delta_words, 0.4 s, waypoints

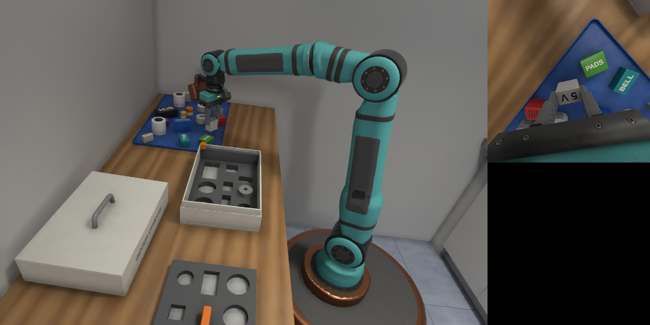R -61 546 1097, 0 100 0, -64 0 -77, 41. Base. Camera 1442, 7 55 83, 99 -12 0

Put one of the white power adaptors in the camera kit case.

R right 14 up 83 near 58 ccw 10 close 6 B500500500
